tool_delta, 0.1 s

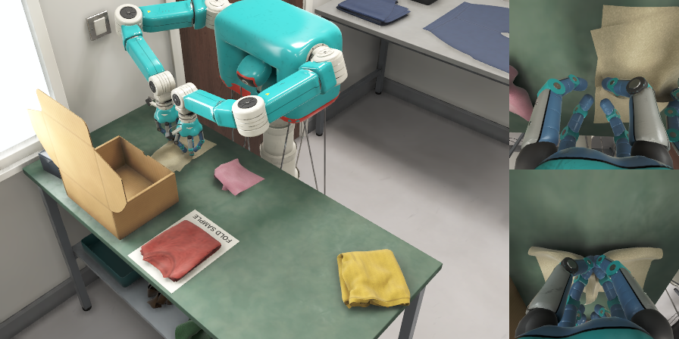R -332 1205 1626, 0 100 0, 100 0 8, 0, tips 0 -4 123, 4 0 124, 0 6 122, -10 0 124. L -248 1204 1544, 0 100 -1, -100 0 -8, 19, tips 0 22 122, 21 0 123, 0 -10 122, -21 0 123. Base. Camera 1257, -2 64 76, 100 3 0

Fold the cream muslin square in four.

R500500500t500531472i459500451m500463460r543500456 L504496499500500500533t500511501i512500500m500478501r488500501 B500500500
